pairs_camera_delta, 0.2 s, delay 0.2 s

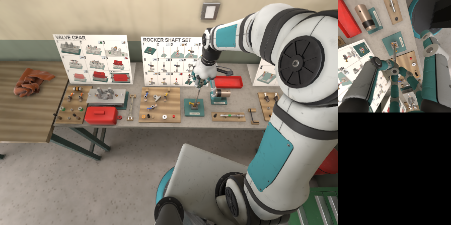R 155 -141 769, 0 44 90, -97 21 -11, 16, tips 0 -16 146, 90 -29 145, 10 13 146, -9 13 146, -89 -29 145. Base. Camera 1705, 0 -44 -90

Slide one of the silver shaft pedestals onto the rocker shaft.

position x=+0 y=+10 z=+22 rotation rx=-0.1 ry=-1.1 rz=+0.0 grip=-15 thumb thumb_x=+0 thumb_y=+4 thumb_z=-2 index index_x=+0 index_y=+0 index_z=+0 middle middle_x=-4 middle_y=-4 middle_z=-3 ring ring_x=+2 ring_y=-5 ring_z=-3 little little_x=+0 little_y=+0 little_z=+0
